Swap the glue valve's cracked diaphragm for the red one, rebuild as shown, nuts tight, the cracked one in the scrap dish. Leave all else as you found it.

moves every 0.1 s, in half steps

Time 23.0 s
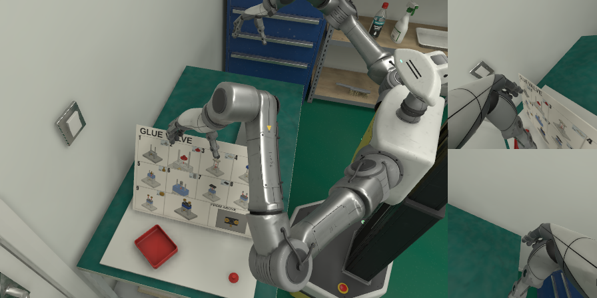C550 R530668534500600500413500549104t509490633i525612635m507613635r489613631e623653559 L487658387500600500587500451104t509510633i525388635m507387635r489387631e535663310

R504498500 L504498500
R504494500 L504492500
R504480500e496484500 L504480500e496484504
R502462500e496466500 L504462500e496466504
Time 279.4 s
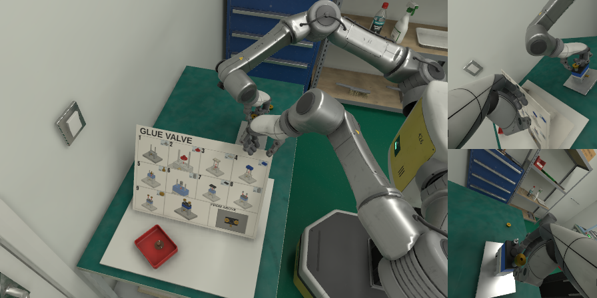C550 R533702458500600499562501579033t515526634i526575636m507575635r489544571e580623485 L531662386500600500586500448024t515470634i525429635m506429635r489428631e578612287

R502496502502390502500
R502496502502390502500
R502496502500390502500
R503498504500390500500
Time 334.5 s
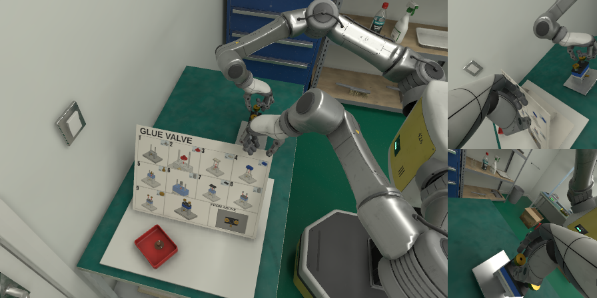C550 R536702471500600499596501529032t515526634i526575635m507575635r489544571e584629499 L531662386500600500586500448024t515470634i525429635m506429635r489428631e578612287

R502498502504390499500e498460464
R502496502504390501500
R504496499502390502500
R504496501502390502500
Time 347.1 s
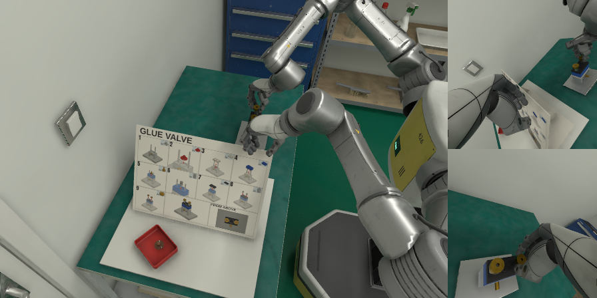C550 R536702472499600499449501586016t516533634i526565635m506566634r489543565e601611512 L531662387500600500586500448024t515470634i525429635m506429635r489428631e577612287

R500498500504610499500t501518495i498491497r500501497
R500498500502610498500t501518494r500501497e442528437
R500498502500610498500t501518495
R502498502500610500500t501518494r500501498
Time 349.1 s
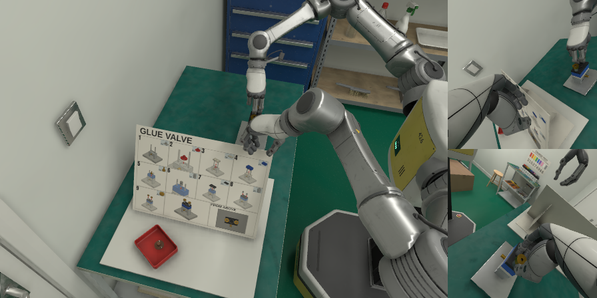C550 R537702472500600501483501401016t516534634i526565635m507567635r489547560e610626530 L531662387500600500586500448024t515470634i525429635m506429635r489428631e578612287

R504498499496528501500t500518494
Rt499518494
Rt499518495
Rt499513496i498493498m500496498
R504498497500496502500t500505499i499498500m500498500
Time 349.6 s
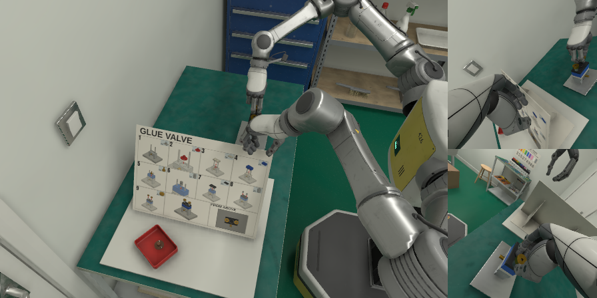C550 R537702472500600500478500402016t516533634i526565635m507567635r489547560e613625531 L531662387500600500586500448024t515470634i525429635m506429635r489428631e577612287

R504498497500494500500t500499500i500501500m500501500
R504498497500486500500
R502498500500472500500m500501500
R502498500500440500500t500500499i500501500m500501500
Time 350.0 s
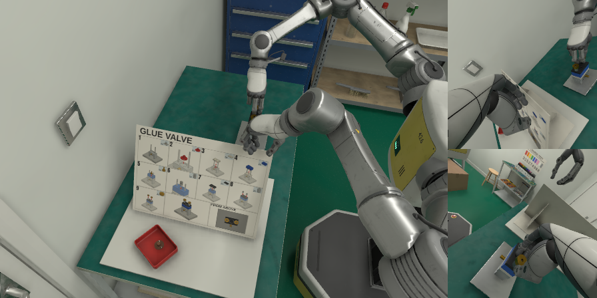C550 R537702472500600500488500401020t515531634i526567635m507568635r489547560e611626530 L531662387500600500586500448024t515470634i525429635m506429635r489428631e578612287

R502498500500410500500t500498500i500503500m500503500e429528451
R502500498500394500500t499494500i500507500m500507500r500499503
R499498496502390500500t499494500i500507500r500499506
R502498498502390500500t499497500r500499506
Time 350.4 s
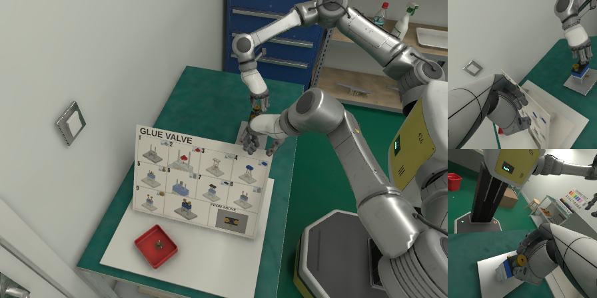C550 R537702472499600499555500416031t515527634i526573635m507574635r489546563e597632520 L531662387500600499586500448024t515470634i525429635m506429635r489428631e578612287

R502498498502390500500m500501500r500499506
R502498498504390499500r500498505e439504415
R502498498504390499500r500498504
R502496500504390499500
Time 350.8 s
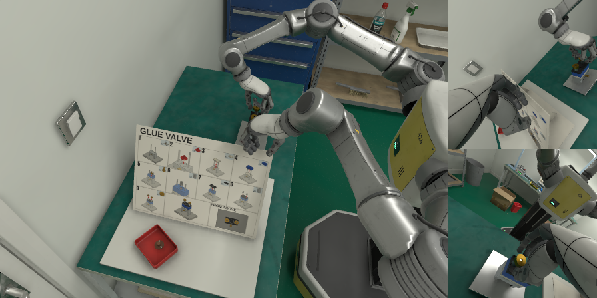C550 R537703471499600499598501479033t515526634i526575635m507575635r489544570e586632505 L531662387500600500586500448024t515470634i525429635m506429635r489428631e578612287

R502496500504390499500e475472437
R502496500504390499500
R504496499502388502500
R502498502502388502500
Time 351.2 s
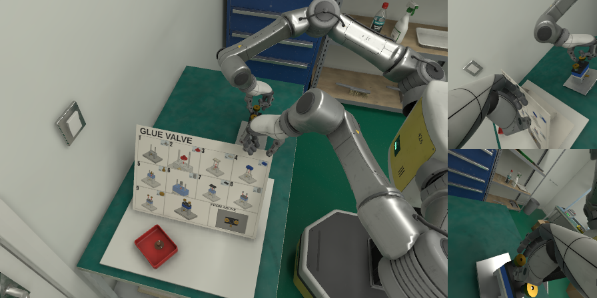C550 R537702471500600499584501554033t515526634i526575635m507575635r489543571e584625497 L531662386500600500586500448024t515470634i525429635m506429635r489428631e578612287

R502498502502390502500
R502496502502390500500e520454501
R502496502502390500500
R502496500502390502500
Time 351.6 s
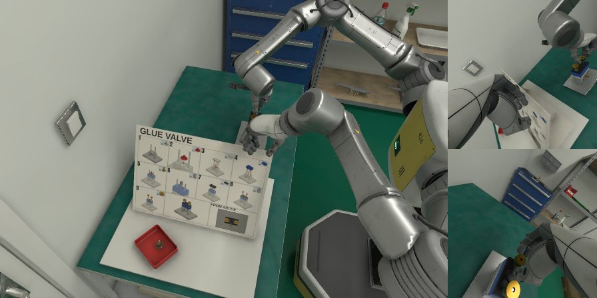C550 R537702471500600500521500598033t515526634i526575635m507575635r489543571e589616498 L531662386500600500586500448024t515470634i525429635m506429635r489428631e578612287

R502498502500390502500
R502496502500390502500
R502496502500390500500e558482563
R502496502498390500500
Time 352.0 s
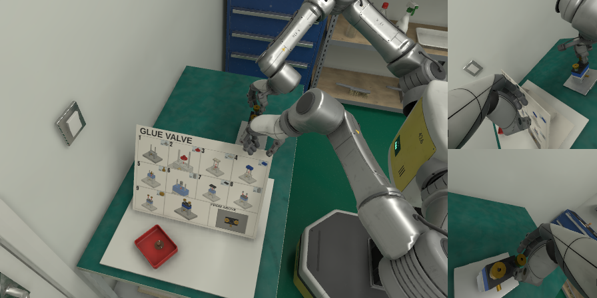C550 R537702471500600501446500584033t515526634i526575635m507575635r489543571e599611509 L531662387500600500586500448024t515470634i525429635m506429635r489428631e578612287

R502498502498390500500
R504498501498390502500e573516583
R504498501498392502500
R504498501496400501500
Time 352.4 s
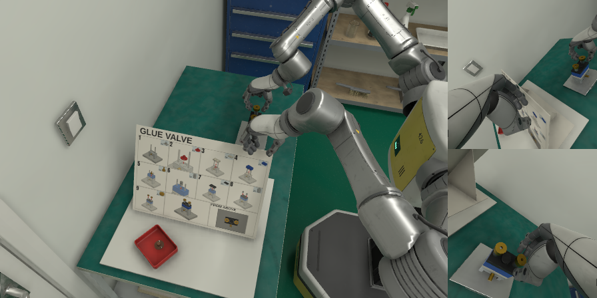C550 R537702471501600501403500523033t515526634i526575635m507575635r489543571e613613524 L531662387500600500586500448024t515470634i525429635m506429635r489428631e578612287

R502498500496406501500
R500496500496430503500
R498496502496464503500
hold
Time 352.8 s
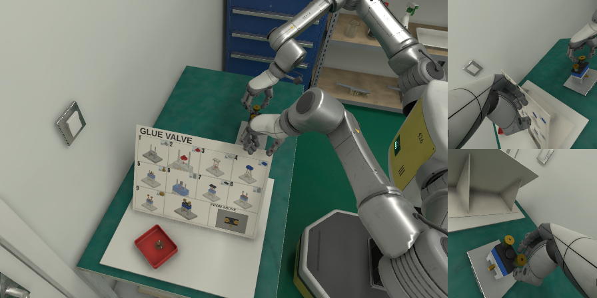C550 R537702472500600501403500474033t515526634i526575635m507575635r489543571e620620533 L531662387500600500586500448024t515470634i525429635m506429635r489428631e578612287

hold
hold
Rt501503500i499497500m500496500
Rt501505500i499496500m500495500
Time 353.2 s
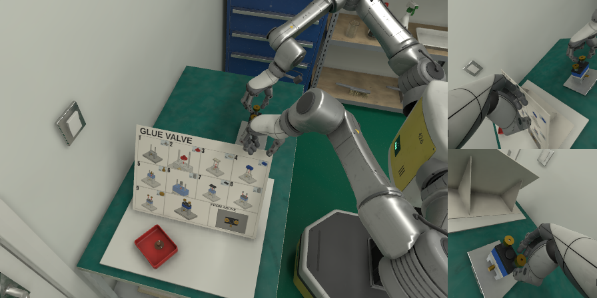C550 R537702472500600500404500473031t515527634i526574635m507575635r489543571e620620534 L531662387500600500586500448024t515470634i525429635m506429635r489428631e577612287

Ri500496500m500495500
Rt501504500i500496500m500495500
R504498499500502500500t501504500i500496500m500495500
R504498499500504500500t500501500i500496500m500495500
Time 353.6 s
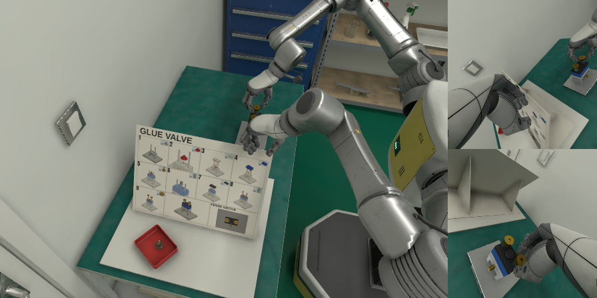C550 R537702472500600500403500474021t515531634i526569635m507568636r489543571e620620534 L531662387500600500586500448024t515470634i525429635m506429635r489428631e577612287

R502498500500512500500t500498500i500495500m500499500e492488489
R502498498500522500500t500504499i500498500m500497499
R504500497500544500500t501513497i499496498m500494497r500501498e478480475
R504500499500574500500t502520494i499494497m500491496r500500497
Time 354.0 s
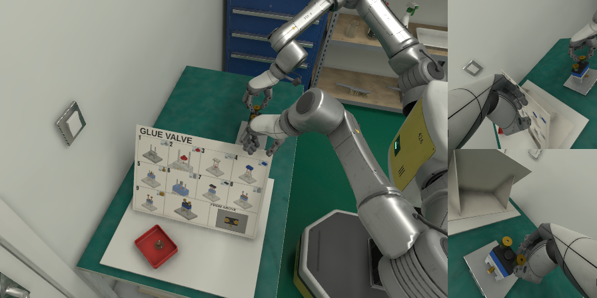C550 R537702471500600499400500491019t516532634i526567636m507567636r489544571e619617531 L531662387500600500586500448024t515470634i525429635m506429635r489428631e577612287

R502498498502596500500t502519494i498493497r500500497
R500498498502606500500t501517495m499490496r500500497
R500498498502610500500t501516495i498492498r500500497
R500498498502610500500t501517495r500500497
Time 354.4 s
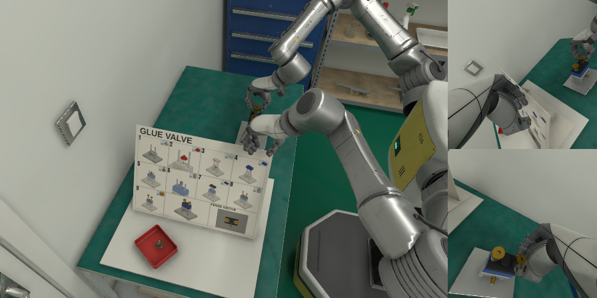C550 R537702471500600498419501558017t516533634i525567635m506567635r489544566e606612518 L531662387500600500586500448024t515470634i525429635m506429635r489428631e577612287

R500498498504610499500t501517495m500491496r500500497e424500412
R502498500504610499500t501517494r500501497
R502498500502610500500t501517494r500501497
R502498500502610498500t501518494
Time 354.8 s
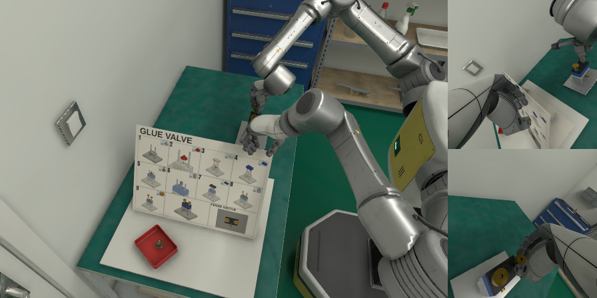C550 R537702471499600499483500599017t516533634i525567635m507567635r489545563e594614503 L531662386500600500586500448024t515470634i525429635m506429635r489428631e577612287

R502498500500610498500t501517494r500501498
R502498500500610500500t501517495e459542464
R502498502500610500500t501517495r500501499e466536469
R502498500500610498500t501517495r499501499
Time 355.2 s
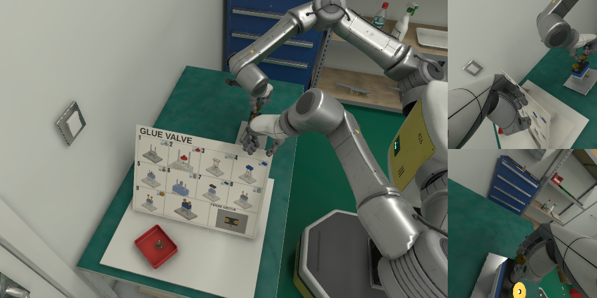C550 R536702471499600500558500582017t516533634i525567635m507567635r489546561e586621496 L531662387500600500586500448024t515470634i525429635m506429635r489428631e578612287

R502498500498610498500t501517495
R502498502498608500500t501517495
R504498501498608500500t501516495e498538525
R504498501498608500500t501517495i499492497
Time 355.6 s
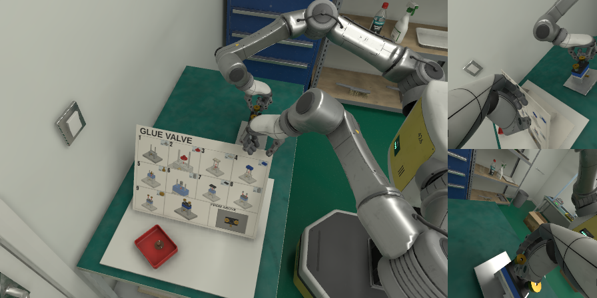C550 R536702471500600500598500518017t516533634i525567635m507566635r488546560e584629499 L531662387500600500586500448024t515470634i525429635m506429635r489428631e578612287

R504498501498608500500t501517495
R504498501498608500500t501517495
R504498501498610500500t501517495
R504498499498610502500t501517495i499493498m500492497e553498572
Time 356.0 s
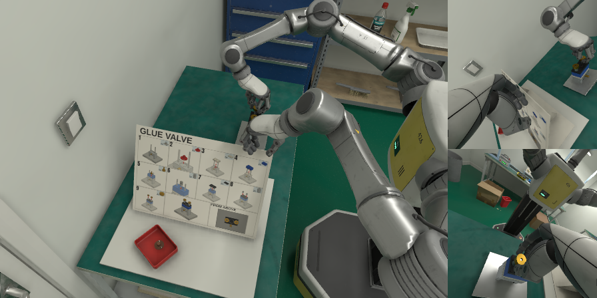C550 R536702472500600501583500444017t516533634i525567635m507566635r488546560e590633511 L531662387500600500586500448024t515470634i525429635m506429635r489428631e578612287

R504498499498610502500t501517495
R504498499498608502500t501517495
R504498499496608503500t501518494
R504498499496610503500t501518494e579472557
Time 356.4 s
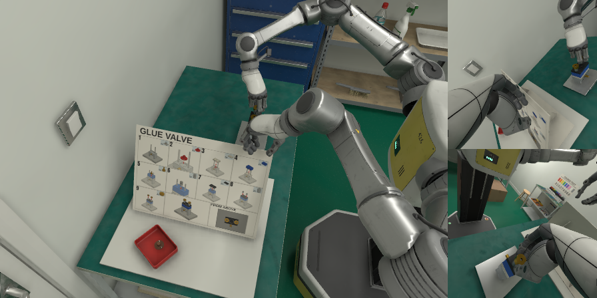C550 R536702472500600502519501402017t516533634i526567635m507566635r488546560e604629526 L531662387500600500586500448024t515470634i525429635m506429635r489428631e578612287

R504498499496590503500t501518494
R504498497498548502500t501518495
R504498497498516502500t501518495
Rt501518494
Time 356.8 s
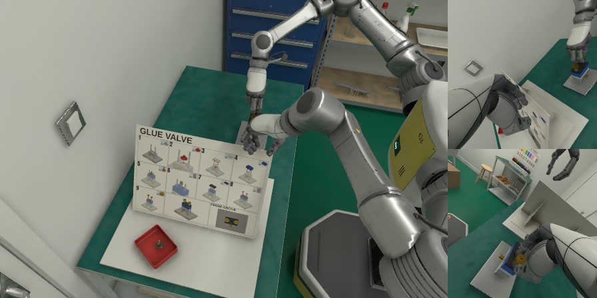C550 R536702472500600500478500403017t516533634i526567635m507566635r488546560e612625531 L531662387500600500586500448024t515470634i525429635m506429635r489428631e578612287

Rt501518494
R504498497500496502500t500510497i499496499m499495498
Rt500501500i500499500m500499500
R504498497500490500500t500499500i500501500m500501500
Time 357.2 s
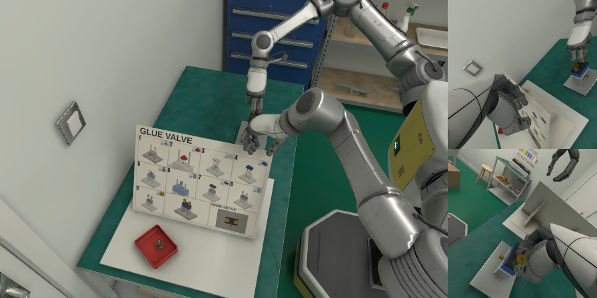C550 R537702472500600500479500402018t516532634i526567635m507566635r488546560e613625531 L531662387500600500586500448024t515470634i525429635m506429635r489428631e578612287

R504498497500482500500
R502498500500460500500t500500499i500501500m500501500
R502498500500428500500t500500499i500502500m500501500
R502500498502402500500t499496500i500505500m500505500
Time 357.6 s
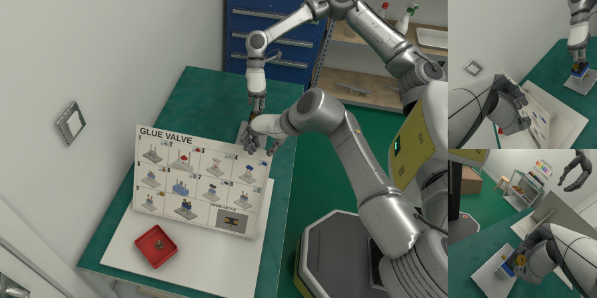C550 R537702472500600500508500400022t515531634i526569635m507568636r488546560e607628528 L531662387500600500586500448024t515470634i525429635m506429635r489428631e578612287

R500500498502390500500t499495500i500506500m500508499r500498505
R500498498502390500500r501499506e417522421
R502498498502390500500t500499500m500503500r501499506
R504498499502390500500r500499506
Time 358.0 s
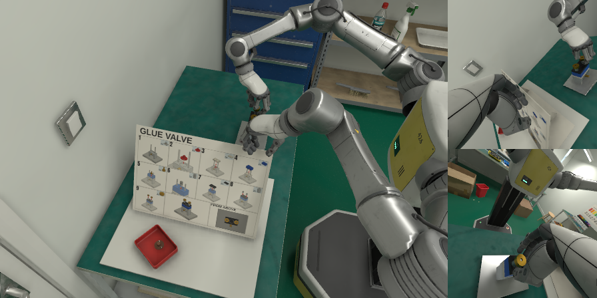C550 R536702472499600499575500434033t515526634i526574635m507576635r489545566e592633515 L531662387500600499586500448024t515470634i525429635m506429635r489428631e578612287

R504498499504390499500r500499505
R502498500504390499500r500499504e456486422
R502498498504390499500
R502496500504390499500
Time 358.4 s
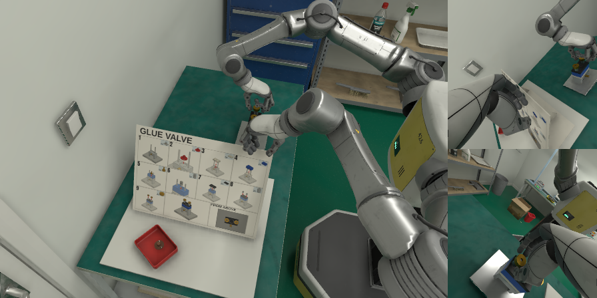C550 R537703471499600499600501506032t515526634i526574635m507575635r489544571e585630501 L531662387500600500586500448024t515470634i525429635m506429635r489428631e578612287

R502496500504388499500
R502496502502388500500
R502496502502390502500e509454482
R502496502502390502500
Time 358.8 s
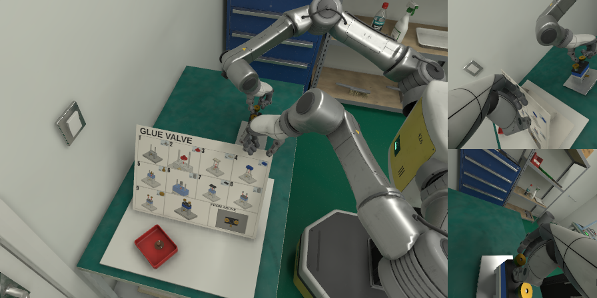C550 R537702471500600499566501575032t515526634i526574635m507575635r489543571e585622496 L531662386500600500586500448024t515470634i525429635m506429635r489428631e578612287

R502496502502390502500
R502498502502390502500
R502498502500390502500
R502496502500390500500e546468545
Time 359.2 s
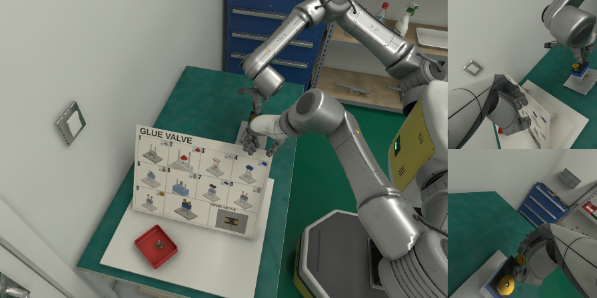C550 R536702471500600500495500600032t515526634i526574635m507575635r489543571e592614501 L531662386500600500586500448024t515470634i525429635m506429635r489428631e578612287

R504496501500390500500
R504496501500390502500
R502498502500390502500
R502498502498390502500e571508581
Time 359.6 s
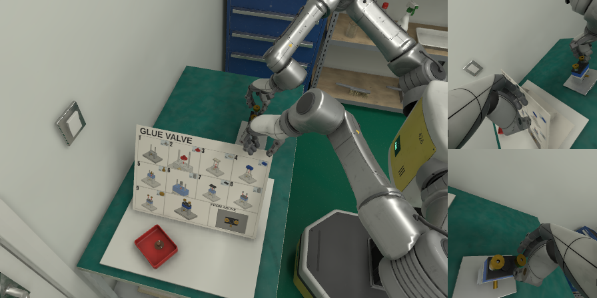C550 R536702471500600501426500567032t515527634i526574635m507575635r489543571e603611514 L531662386500600500586500448024t515470634i525429635m506429635r489428631e578612287

R504498501498388500500
R504496501498392500500
R504498501498402500500
R502498502496412503500
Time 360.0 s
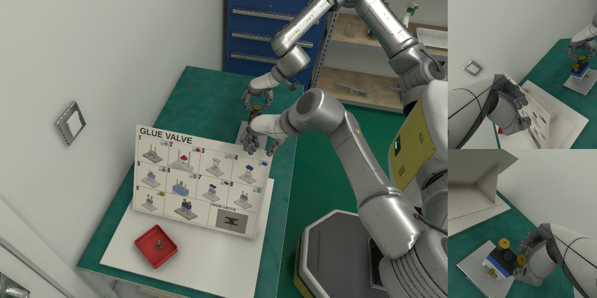C550 R537702471501600502400501499032t515527634i526574635m507575635r489543571e616616529 L531662387500600500586500448024t515470634i525429635m506429635r489428631e577612287

R500498502496444503500
R500496502496476503500
hold
R502498498
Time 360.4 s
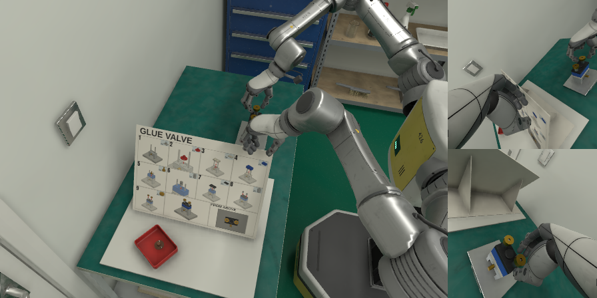C550 R537702472500600501404500473032t515527634i526574635m507575635r489543571e620620534 L531662387500600500586500448024t515470634i525429635m506429635r489428631e577612287

Rm500498500
Rt501504500i500496500m500495500
Rm500495500
Ri500496500m500495500e497496496
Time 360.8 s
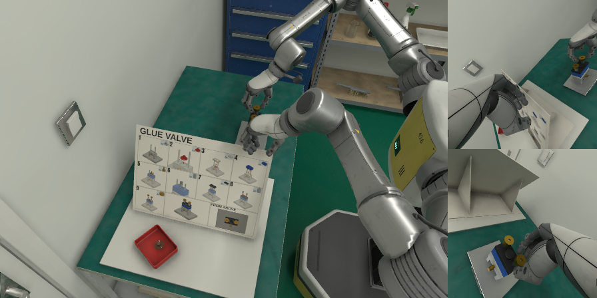C550 R537702472500600500404500473025t515530634i526571635m507571635r489543571e620620534 L531662387500600500586500448024t515470634i525429635m506429635r489428631e577612287

Rt500503500i500496500m500495500
Rt500503500i500496500m500495500
Ri500496500m500497499
R502498500500502500500t500498500i500496500m500500499
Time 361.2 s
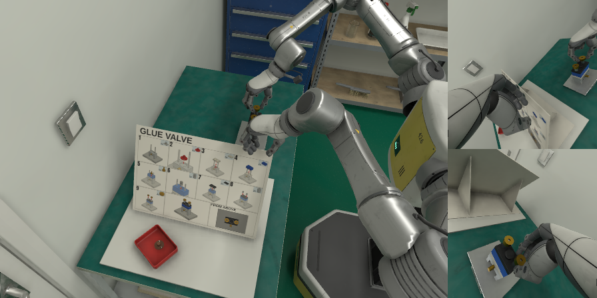C550 R536702472500600500404500474020t515531634i526567635m507568636r489543571e620619533 L531662387500600500586500448024t515470634i525429635m506429635r489428631e577612287

Rt500499500i499500500m500498499
R504498499t501510498i499497499m500494498r500500499
Rt502519495i498492497m499489496r500500497
R502498500t501516496i499493498m499491497
